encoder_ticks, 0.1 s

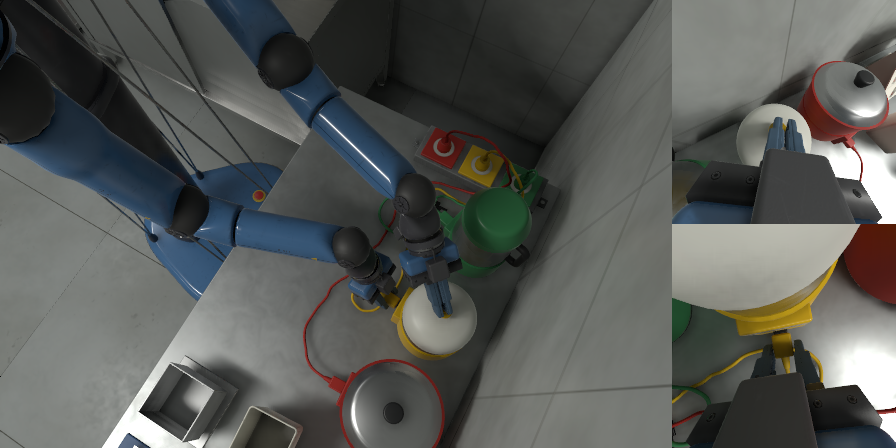R joints -4 15 76 -10 -68 24, 613 -210 43, 39 -13 -91, -30 -95 0, 29. L joints -31 52 35 27 -42 -36, 716 -241 226, 46 -62 -64, -81 -59 0, 7. Torso joints 775. Base. Camera 609 -449 1174, -12 31 -94, 96 28 -4
1999,2218,2914,1939,1269,2316,29,1698,2635,2451,2351,1569,1644,7,775,0,0,2048

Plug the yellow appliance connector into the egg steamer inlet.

2000,2219,2911,1940,1270,2315,10,1698,2640,2435,2353,1573,1640,8,775,0,0,2048
